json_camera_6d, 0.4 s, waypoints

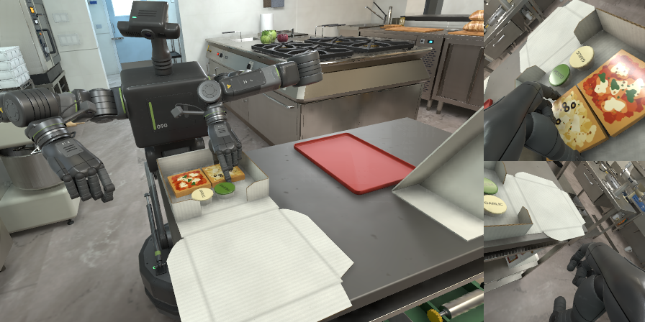R -299 82 626, 9 91 40, 83 16 -53, 27, tips 16 18 106, 16 76 107, 6 44 74, -10 40 66, -22 39 60. L -55 33 854, 6 88 46, -37 -41 83, 68, tips 15 9 124, 15 -106 124, 6 -43 74, -10 -41 66, -22 -39 59. Base. Camera 1279, -6 -89 -46
{"right": {"position": [-0.299, 0.082, 0.626], "rotation": [0.547, -0.382, 0.745, 0.832, 0.155, -0.532], "gripper": 0.027, "thumb": [0.016, 0.018, 0.106], "index": [0.016, 0.076, 0.107], "middle": [0.006, 0.044, 0.074], "ring": [-0.010, 0.040, 0.066], "little": [-0.022, 0.039, 0.060]}, "left": {"position": [-0.055, 0.033, 0.854], "rotation": [-0.926, 0.220, -0.306, -0.372, -0.411, 0.832], "gripper": 0.068, "thumb": [0.015, 0.009, 0.124], "index": [0.015, -0.106, 0.124], "middle": [0.006, -0.043, 0.074], "ring": [-0.010, -0.041, 0.066], "little": [-0.022, -0.039, 0.059]}, "base": [0.000, 0.000, 0.000]}

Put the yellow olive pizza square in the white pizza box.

{"right": {"position": [-0.299, 0.080, 0.625], "rotation": [0.547, -0.379, 0.746, 0.832, 0.155, -0.532], "gripper": 0.028, "thumb": [0.017, 0.017, 0.106], "index": [0.016, 0.076, 0.107], "middle": [0.006, 0.044, 0.075], "ring": [-0.010, 0.040, 0.066], "little": [-0.021, 0.039, 0.060]}, "left": {"position": [-0.055, 0.028, 0.854], "rotation": [-0.927, 0.220, -0.305, -0.371, -0.407, 0.835], "gripper": 0.076, "thumb": [0.015, 0.014, 0.123], "index": [0.016, -0.107, 0.124], "middle": [0.006, -0.043, 0.074], "ring": [-0.010, -0.041, 0.065], "little": [-0.021, -0.039, 0.059]}, "base": [0.000, 0.000, 0.000]}
